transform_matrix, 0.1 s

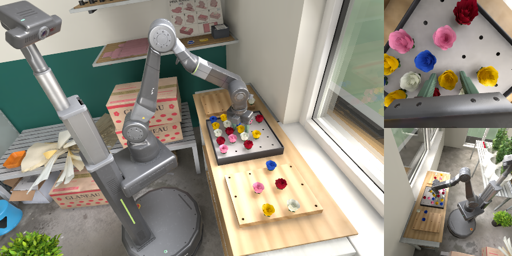R 456 -294 67, 11 3 -99, 26 -96 0, 53. Base. Camera -156 -852 751, 41 67 -62, 79 -60 -12
matrix: 0.958 0.262 0.114 0.456 0.261 -0.965 0.029 -0.294 0.117 0.002 -0.993 0.067; gripper: 0.053
base: 0.000 0.000 0.000

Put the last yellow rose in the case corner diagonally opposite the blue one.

matrix: 0.958 0.263 0.114 0.457 0.261 -0.965 0.028 -0.294 0.117 0.003 -0.993 0.084
